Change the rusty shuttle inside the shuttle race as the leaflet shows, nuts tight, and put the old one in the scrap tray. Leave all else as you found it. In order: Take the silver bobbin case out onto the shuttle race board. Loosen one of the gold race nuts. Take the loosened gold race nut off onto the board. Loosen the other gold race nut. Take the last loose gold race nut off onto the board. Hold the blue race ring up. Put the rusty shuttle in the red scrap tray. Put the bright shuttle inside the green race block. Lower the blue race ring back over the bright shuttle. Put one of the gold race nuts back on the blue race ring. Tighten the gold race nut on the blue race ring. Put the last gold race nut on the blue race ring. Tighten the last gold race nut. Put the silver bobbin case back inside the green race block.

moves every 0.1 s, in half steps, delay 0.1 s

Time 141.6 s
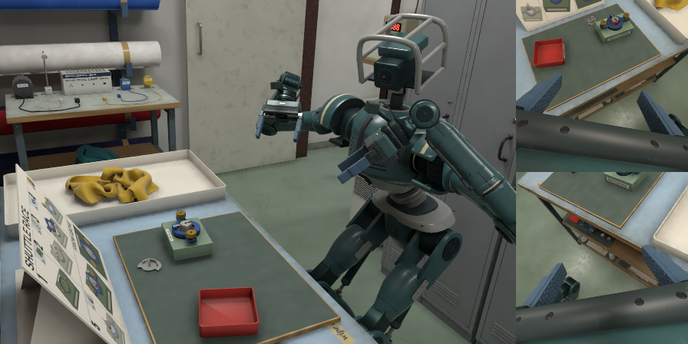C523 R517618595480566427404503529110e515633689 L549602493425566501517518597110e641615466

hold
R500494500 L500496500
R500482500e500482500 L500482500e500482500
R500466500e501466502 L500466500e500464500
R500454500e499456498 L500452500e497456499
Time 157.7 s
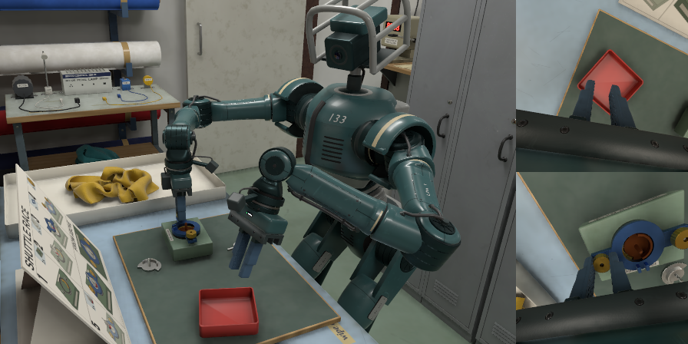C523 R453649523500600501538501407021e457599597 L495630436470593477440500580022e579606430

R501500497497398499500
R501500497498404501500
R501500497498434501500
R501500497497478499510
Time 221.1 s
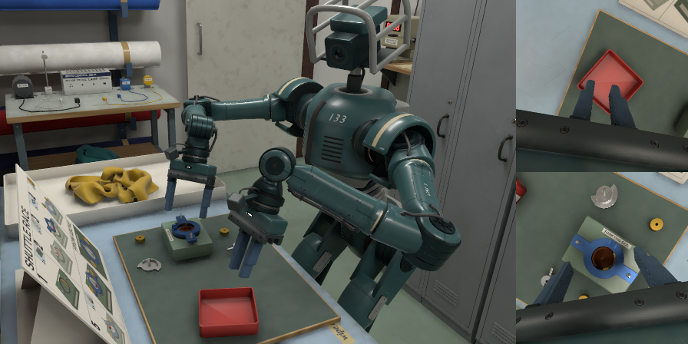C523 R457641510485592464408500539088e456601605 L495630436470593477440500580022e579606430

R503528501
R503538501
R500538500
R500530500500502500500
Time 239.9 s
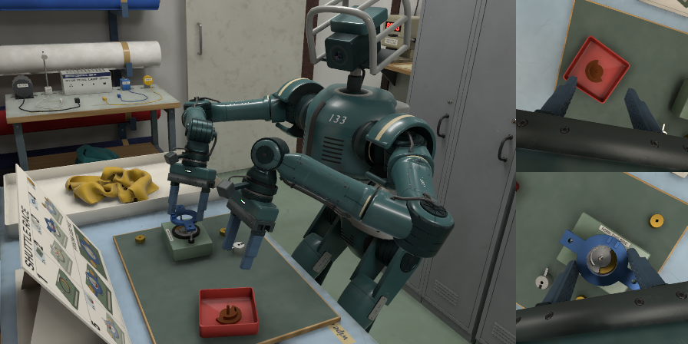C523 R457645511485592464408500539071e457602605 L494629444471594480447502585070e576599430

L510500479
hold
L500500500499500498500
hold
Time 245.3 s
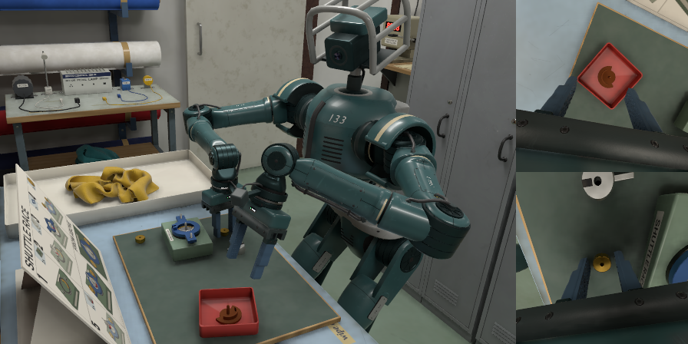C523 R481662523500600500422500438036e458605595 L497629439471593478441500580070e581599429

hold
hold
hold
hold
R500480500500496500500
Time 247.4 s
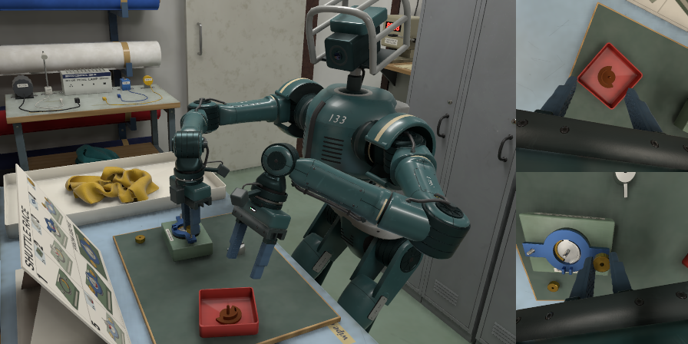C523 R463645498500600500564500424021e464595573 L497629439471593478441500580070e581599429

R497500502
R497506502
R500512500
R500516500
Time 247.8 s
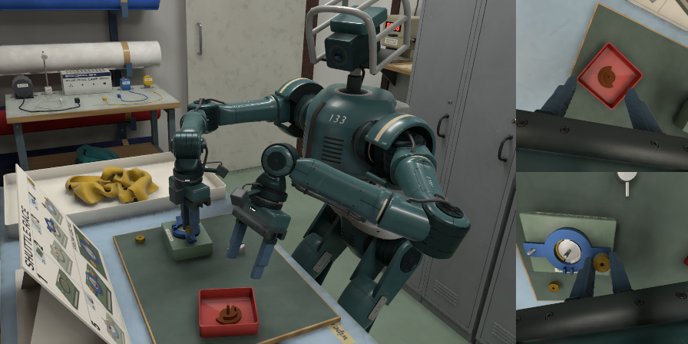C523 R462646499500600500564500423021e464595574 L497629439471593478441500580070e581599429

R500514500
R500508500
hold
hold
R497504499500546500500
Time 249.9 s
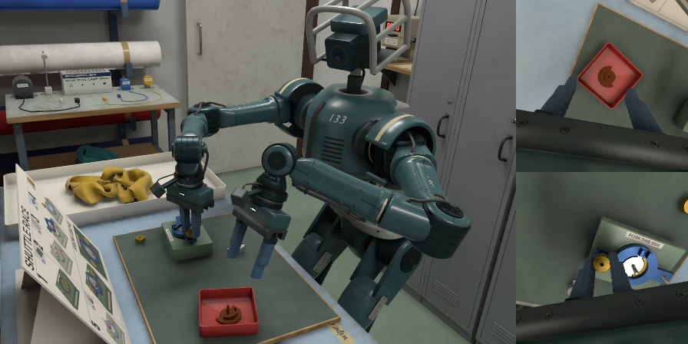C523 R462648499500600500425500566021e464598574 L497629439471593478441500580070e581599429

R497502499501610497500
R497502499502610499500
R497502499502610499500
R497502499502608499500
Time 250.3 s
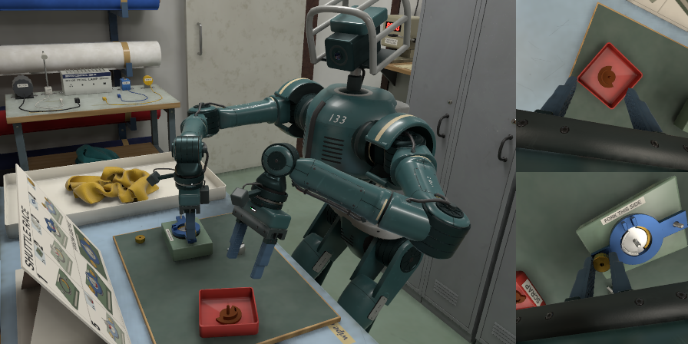C523 R462648499500600500497500600021e464598574 L497629439471593478441500580070e581599429

R497502499502608499500
R497502499502608499500
R497502499502602499500
R497502499502570499500
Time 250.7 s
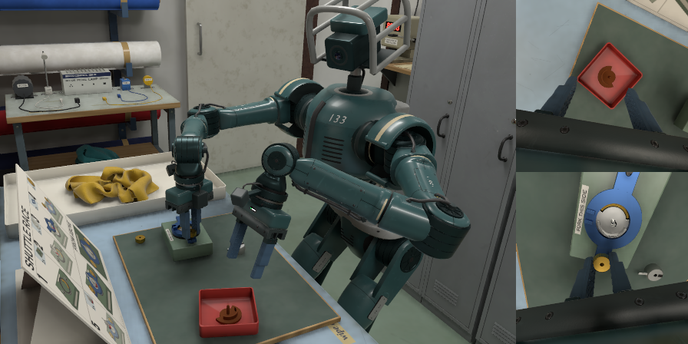C523 R462648499500600500570500571021e464599574 L497629439471593478441500580070e581599429

R497502499500526500510
R497502499500466500509
R500502500500416500500
R502500499498394501500
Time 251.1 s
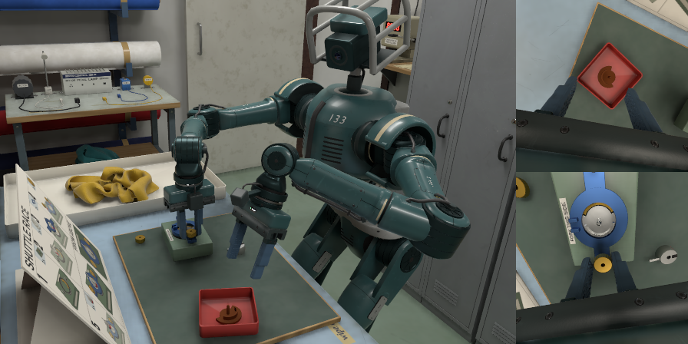C523 R462649499500600500582500557031e464599574 L497629439471593478441500580070e581600429

R500500500498390501500
R500500500498390501500
R500500500498390501500
R500500500498390501500
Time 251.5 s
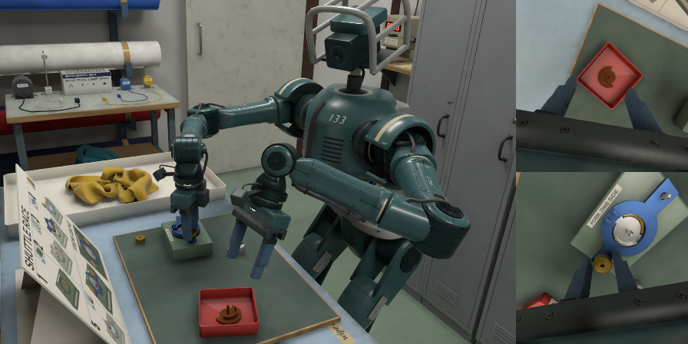C523 R462649498500600500515500599030e464598574 L497629439471593478441500580070e581599429

R500500500499390503500
R500500500499392503500
R500500500498390501500
R500500500500390500500
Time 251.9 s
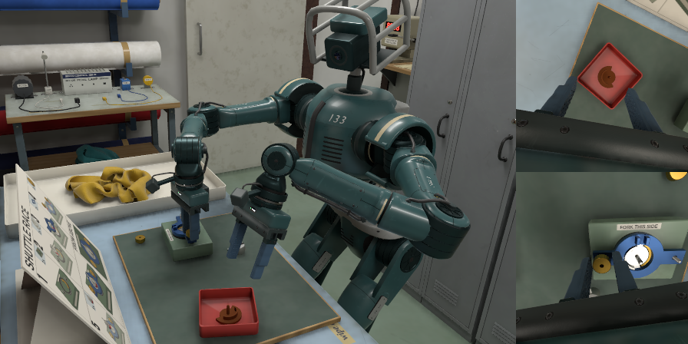C523 R462649498500600500437500577030e464597574 L497629439471593478441500580070e581599429

R500500500498390501500
R500498500498392501500
R498498501498392501500
R500500500498390501500
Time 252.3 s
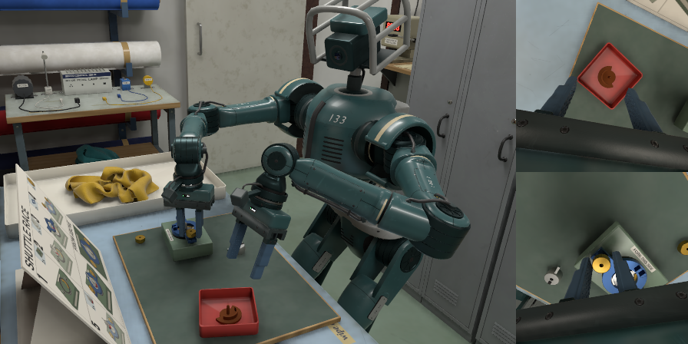C523 R462648499500600500400500505030e464597574 L497629439471593478441500580070e581599429

R500502500498390501500
R500500500498390501500
R500500500498392501500
R500500500498390501500
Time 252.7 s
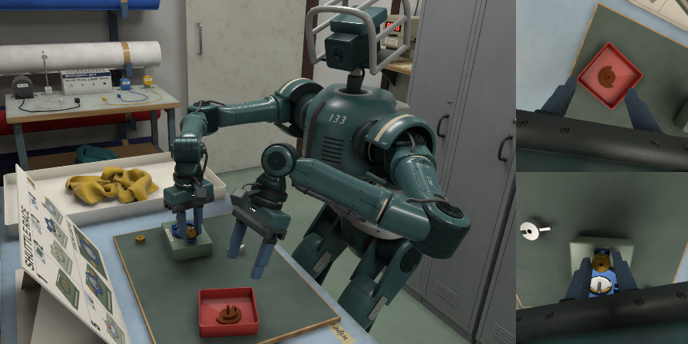C523 R462648499500600500429500429030e464596574 L497629439471593478441500580070e581599429

R502500499498390501500
R500500500498390501500
R500500500499390503500
R500500500499390503500
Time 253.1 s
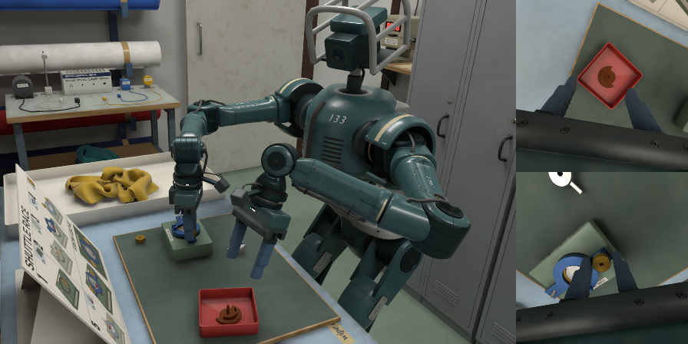C523 R462648498500600500506500400030e464596574 L497629439471593478441500580070e581599429

R502500499498390501500
R500500500500390500500
R499500503500398500500
R500500500498432501500
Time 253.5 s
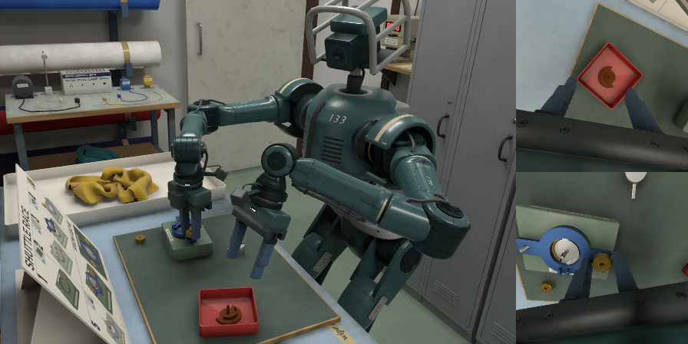C523 R462648498500600500578500437030e464595574 L497629439471593478441500580070e581599429

R500500500498468501483
hold
R500500500500498500500
hold
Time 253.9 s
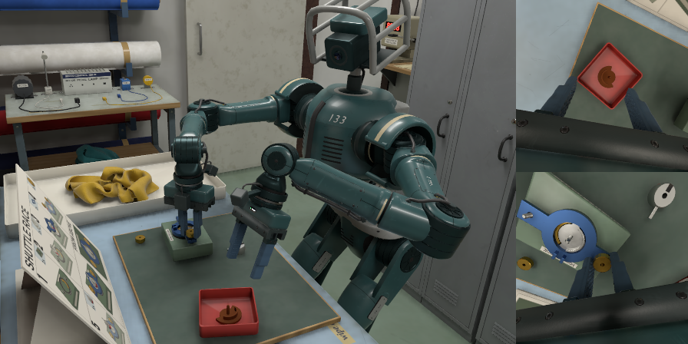C523 R462648498500600500594500466022e463595574 L497629439471593478441500580070e581599429

hold
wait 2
R498500501502546499500
R498500501502592499500
R498500501502608499500
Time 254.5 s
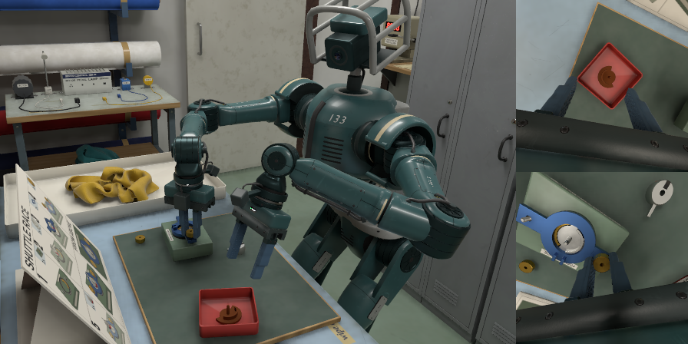C523 R462648498500600500589500454022e464595574 L497629439471593478441500580070e581599429

R498500501502610499500
R498500501502612499500
R498500501502610499500
R498500501501610497500
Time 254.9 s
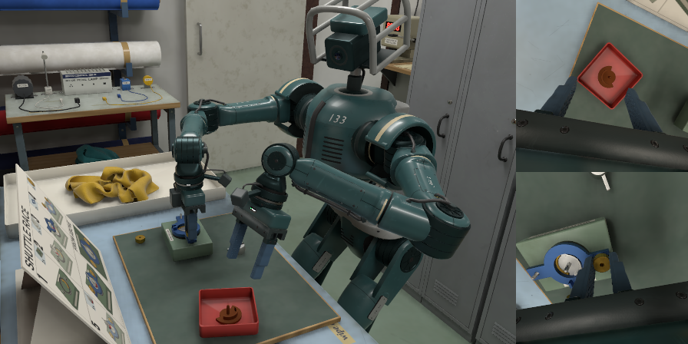C523 R462648499499600500526500403022e463596574 L497629439471593478441500580070e581599429

R498500501501612497500
R498500501502610499500
R498500501502610499500
R498500501501612497500
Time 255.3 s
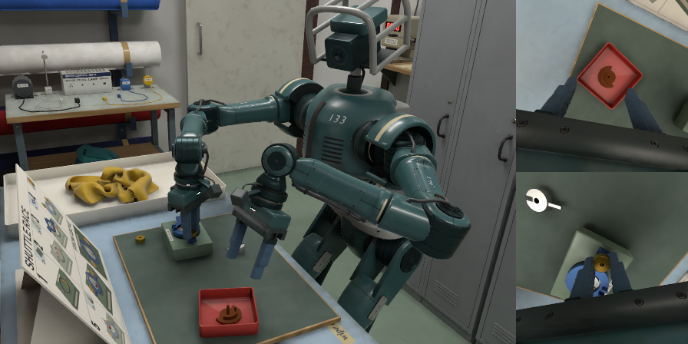C523 R462648499499600500446499416022e463596574 L497629439471593478441500580070e581599429

R498500501502610496500
R498500501503610498500
R497500499502612499500
R497500499502612499500
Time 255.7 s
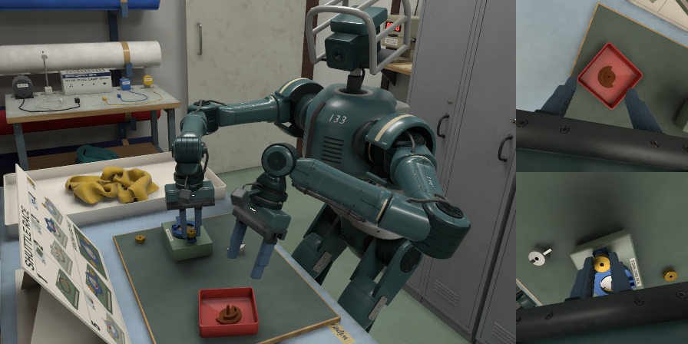C523 R462648499500600500401500483022e464596574 L497629439471593478441500580070e581599429

R497500499501610497500
R497500499501610497500e501508497
R497500499501612497500
R497500499501612497500
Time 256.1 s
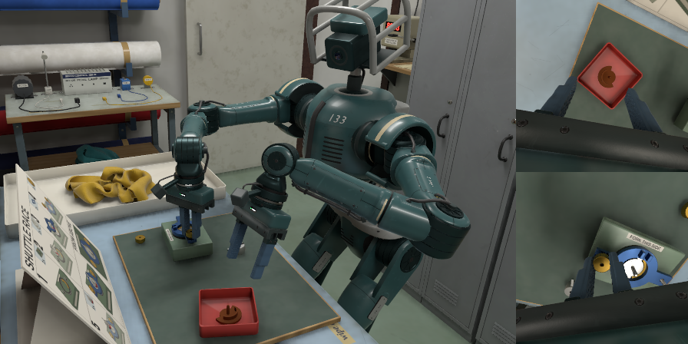C523 R462649499500600500422500562022e464597574 L497629439471593478441500580070e581600429

R497500499502612499500
R497500499502610499500
R497500499502610499500
R497500499502612499500
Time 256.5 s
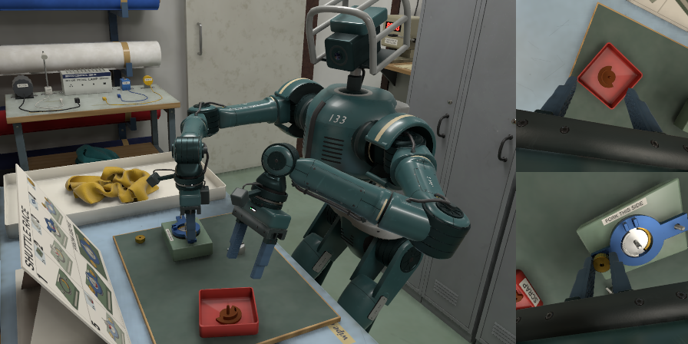C523 R462649499500600500494500600022e464598574 L497629439471593478441500580070e581600429

R497500499502612499500
R497500499502610499500
R497500499501604497500
R497500499501572497500
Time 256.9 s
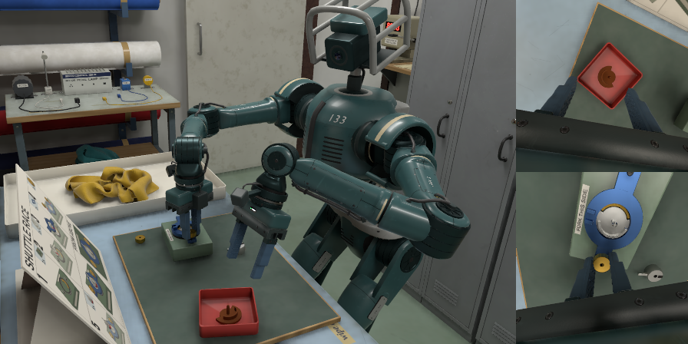C523 R462649498500600500570500571021e464598574 L497629439471593478441500580070e581600429

R497500499500528500510
R497498499500466500509
R498500501500416500500
R503500501498394501500
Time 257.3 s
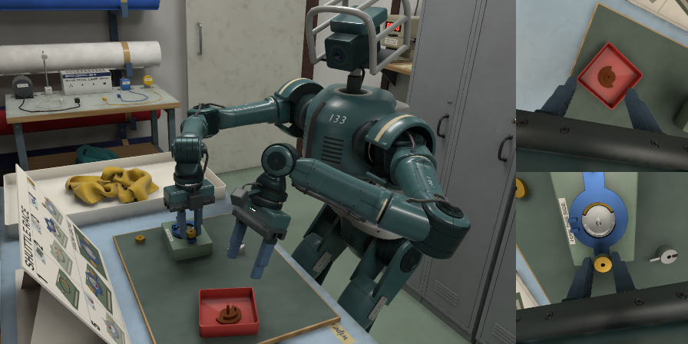C523 R462648498500600500583500556030e464598574 L497629439471593478441500580070e581600429

R500500500498390501500
R500500500498390501500
R502500499498390501500
R500500500499390503500
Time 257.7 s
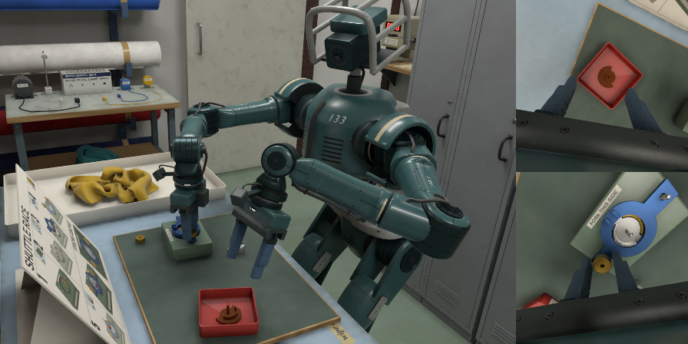C523 R462649499500600500515500599031e464598574 L497629439471593478441500580070e581600429

R500500500499390503500
R500500500498390501500
R500500500498392501500
R500500500498392501500
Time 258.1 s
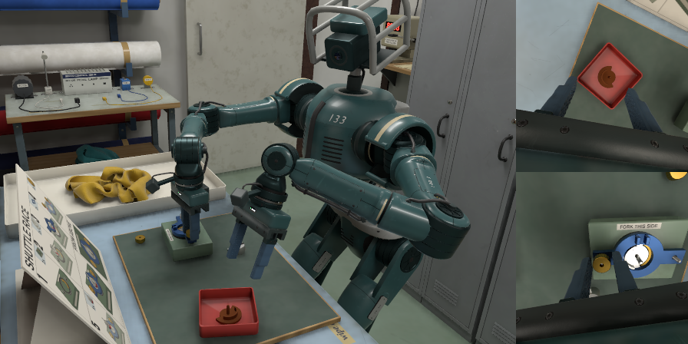C523 R462649498500600500436500577031e464597574 L497629439471593478441500580070e581600429

R500500500498390501500
R500500500498390501500
R500500500498390501500
R500500500498390501500
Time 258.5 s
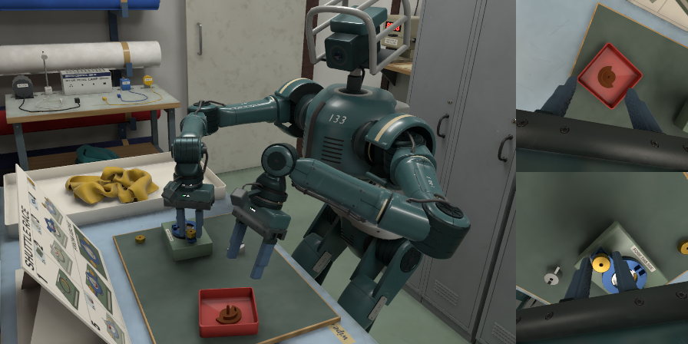C523 R462649499500600500400500505031e464596574 L497629439471593478441500580070e581600429

R500500500498390501500
R500500500498392501500
R500500500498392501500
R500500500499390503500
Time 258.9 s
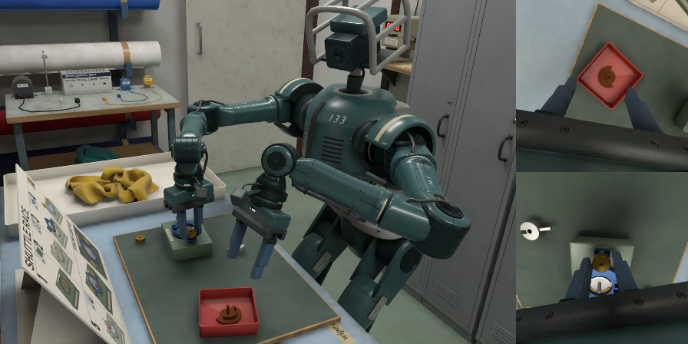C523 R462649499500600500430500429031e463596574 L497629439471593478441500580070e581600429

R500500500499390503500
R502500499500390500500
R500500500500390500500
R500500500498390501500
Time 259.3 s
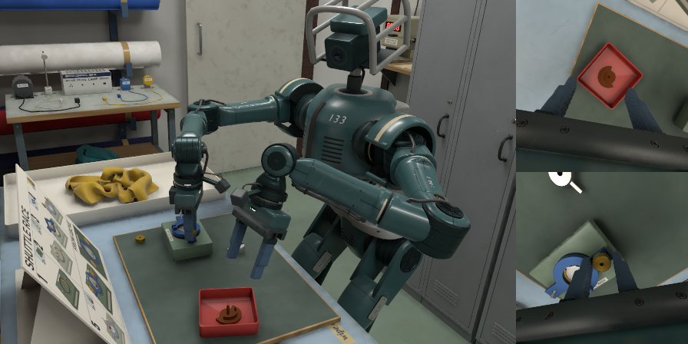C523 R462649498500600500506500400031e464596574 L497629439471593478441500580070e581600429

R500500500498390501500
R500500500498390501500
R500500500498398501500
R498500501498430501500
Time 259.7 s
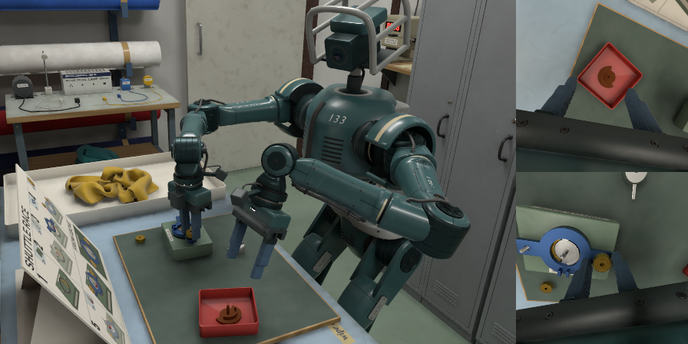C523 R462649498500600500578500437031e464595574 L497629439471593478441500580070e581600429

R500500500501468502482
R500500500501490502500
hold
R498500501500500500500
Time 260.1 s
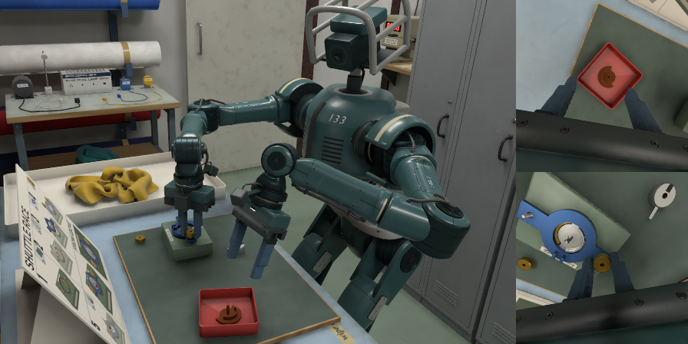C523 R462649498500600500594500467023e464595574 L497629439471593478441500580070e581600429

hold
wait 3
R498500501500546500500
R498500501502592499500
R498500501501610497500
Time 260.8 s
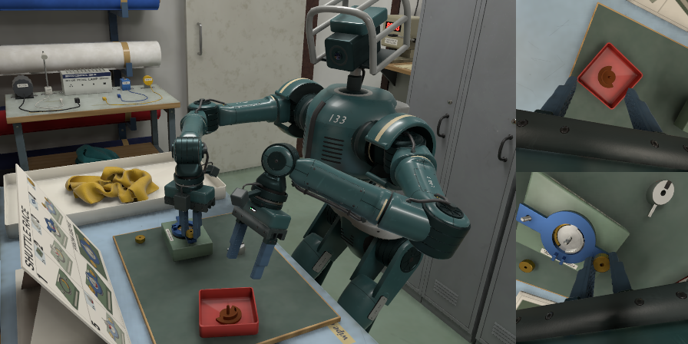C523 R462649498500600500589500454021e464595574 L497629439471593478441500580070e581600429

R500500500501612497500
R500500500501612497500
R500500500501610497500
R500500500501610497500
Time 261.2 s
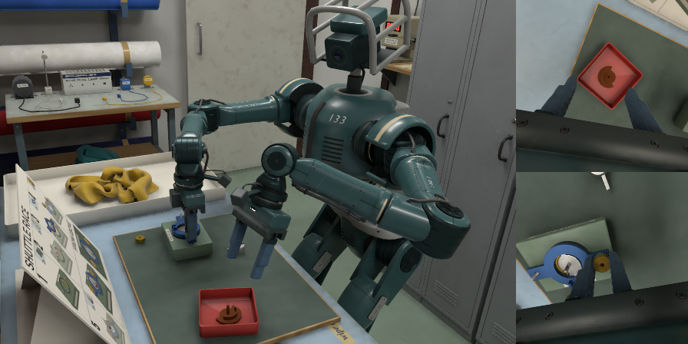C523 R462649498500600500526500403021e464595574 L497629439471593478441500580070e581600429

R500500500502610499500
R500500500502610499500
R500500500502610499500
R500500500501610497500
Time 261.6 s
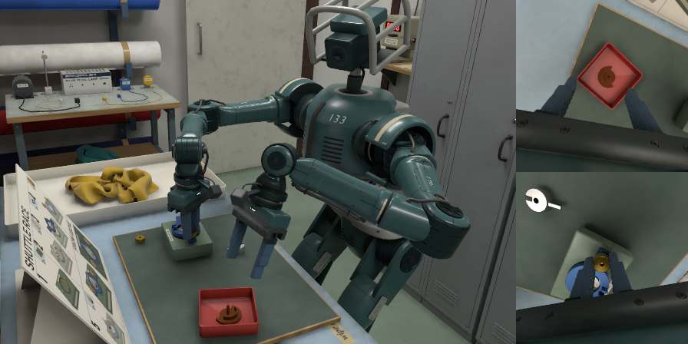C523 R462649499500600500445500416021e464596574 L497629439471593478441500580070e581600429

R500500500501610497500
R499500498502610499500
R499500498503610498500e503512498
R497500499501610497500
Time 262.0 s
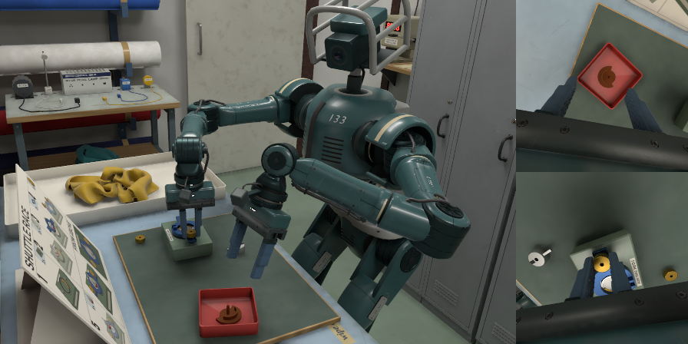C523 R462649499499600500401499484021e463596574 L497629439471593478441500580070e581600429

R497500499501610497500
R497500499501610497500
R497500499501610497500
R497500499501610497500
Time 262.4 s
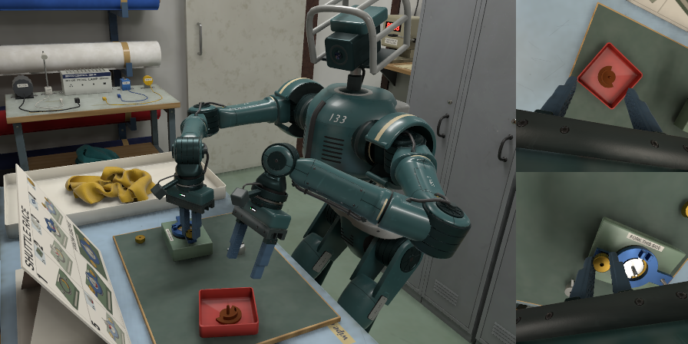C523 R462649499500600500422500563021e464598574 L497629439471593478441500580070e581599429

R497500499501610497500
R497500499502610499500
R497500499502610499500
R497500499502612499500
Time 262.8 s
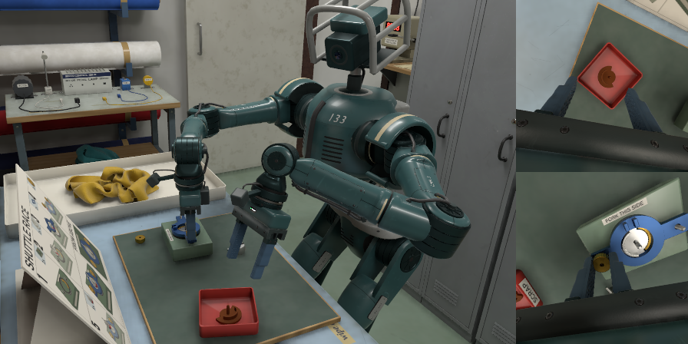C523 R462649499500600500494500600021e464598574 L497629439471593478441500580070e581599429

R497500499502610499500
R497500499502610499500
R497500499502604499500
R497498499502570499500
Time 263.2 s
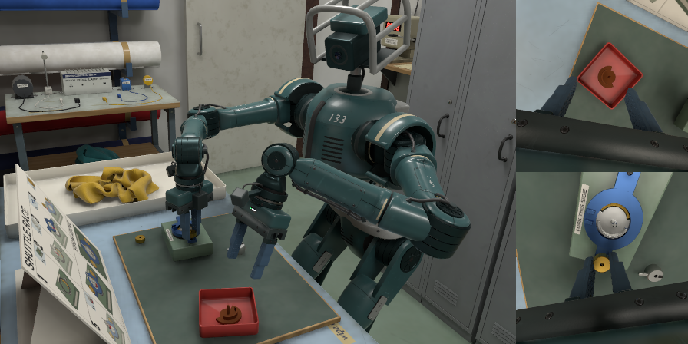C523 R462649498500600500570500571021e464599574 L497629439471593478441500580070e581599429

R498498501502526499510
R498498501500466500509
R498498501500414500500
R500500500500392500500
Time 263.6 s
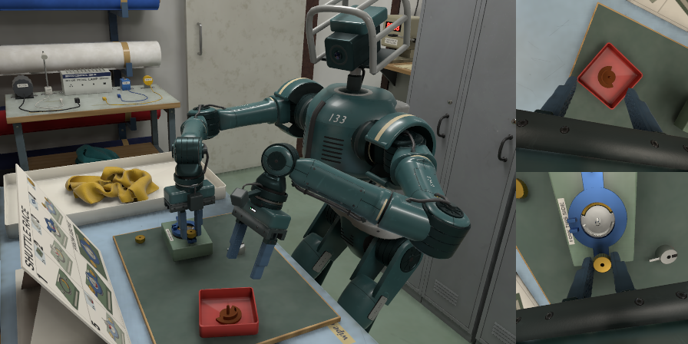C523 R462649499500600500583500556030e464599574 L497629439471593478441500580070e581599429

R502500499498390501500
R500500500498392501500
R500500500498390501500
R500502500498390501500
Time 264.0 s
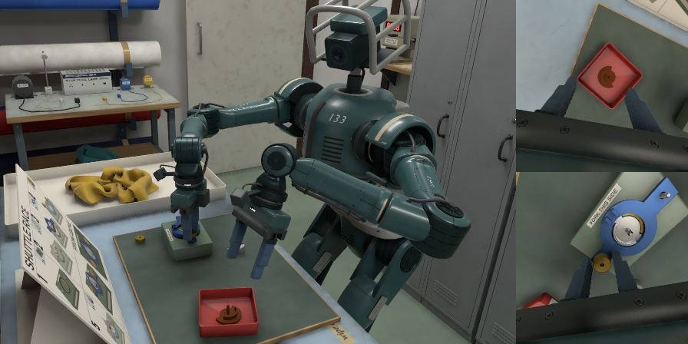C523 R462649499500600500515500599030e464598574 L497629439471593478441500580070e581599429

R500502500498390501500
R500500500498390501500
R500500500499390503500
R500500500499390503500
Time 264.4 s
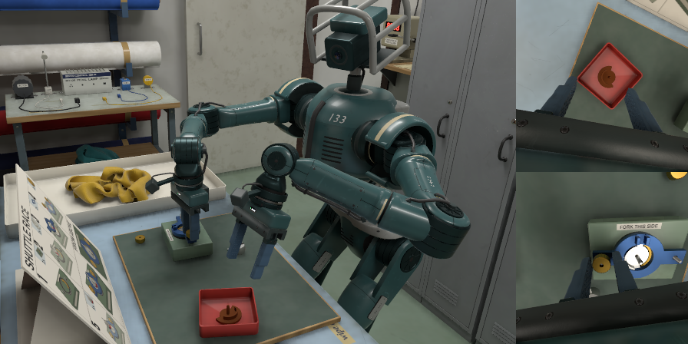C523 R462649499500600500437500577030e464598574 L497629439471593478441500580070e581599429

R500500500498390501500
R500500500498390501500
R500500500498392501500
R500498500498392501500
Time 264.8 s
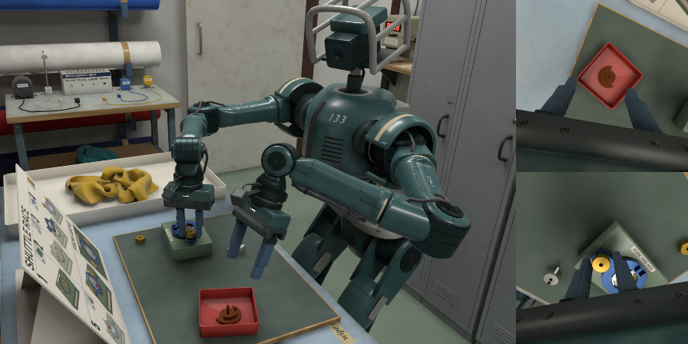C523 R462649499500600500400500504030e464597574 L497629439471593478441500580070e581599429

R500498500498390501500
R500500500498390501500
R500500500498390501500
R500500500499390503500
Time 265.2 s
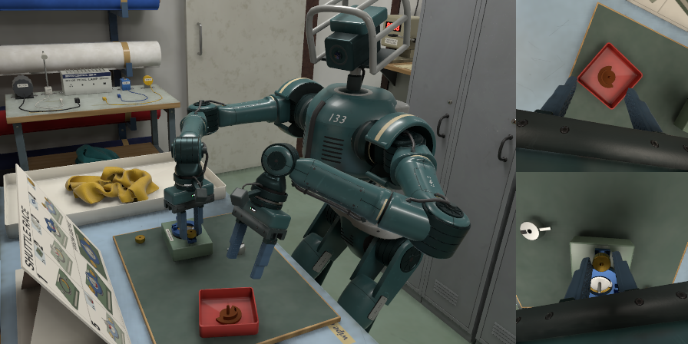C523 R462649499500600500430500429030e463596574 L497629439471593478441500580070e581599429

R500500500499390503500
R502500499500390500500
R500502500500390500500
R500502500498392501500
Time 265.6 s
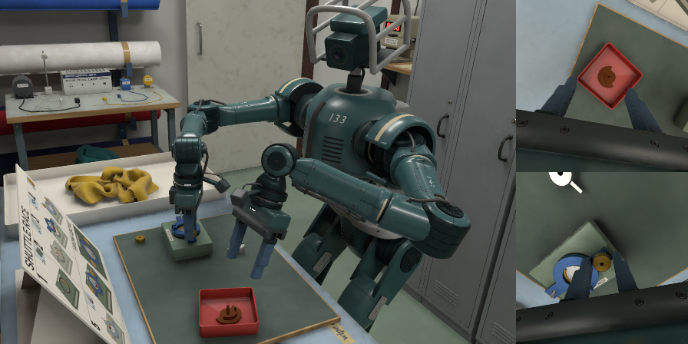C523 R462649499500600500506500400030e464596574 L497629439471593478441500580070e581599429

R500500500498392501500
R500500500498390501500
R500500500499396503500
R500500500501432502500
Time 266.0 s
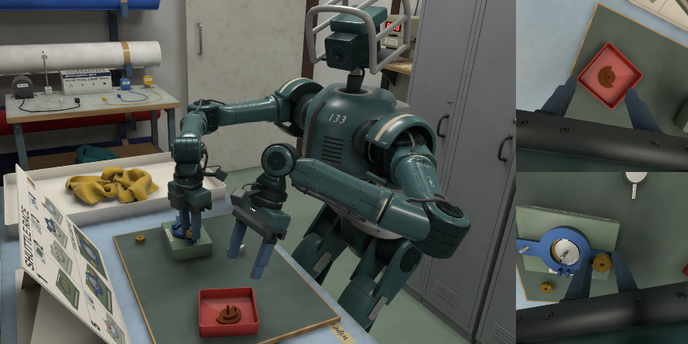C523 R462649498500600500578500437030e463596574 L497629439471593478441500580070e581599429

R500500500500468500483
R500500500500488500500
hold
hold
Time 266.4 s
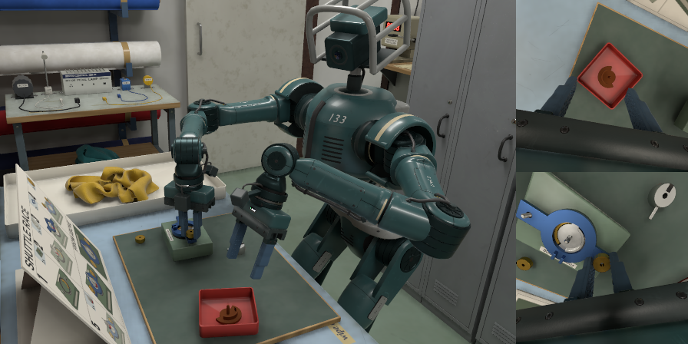C523 R462649498500600500594500467022e464595574 L497629439471593478441500580070e581599429

R498500501500548500500
R498500501502594499500
R498500501502608499500
R500500500502610499500
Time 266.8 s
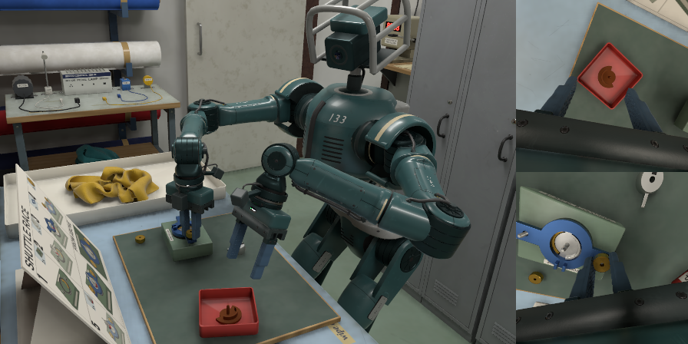C523 R462649498500600500577500437022e464595574 L497629439471593478441500580070e581599429

R500500500502610499500
R500500500501608497500
R500500500501610497500
R500500500502610499500
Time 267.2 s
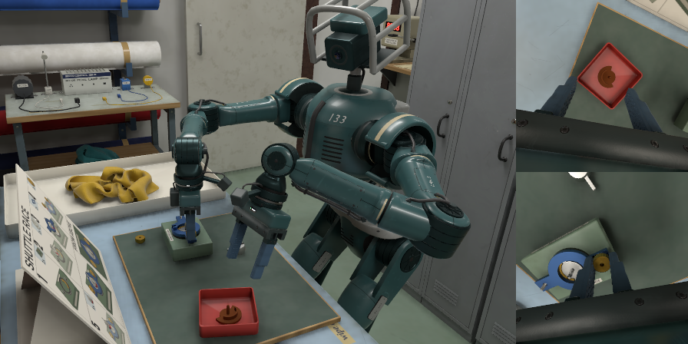C523 R462649499500600500505500400022e464596574 L497629439471593478441500580070e581599429

R500500500502610499500
R500500500502610499500
R500500500501610497500
R500500500501610497500
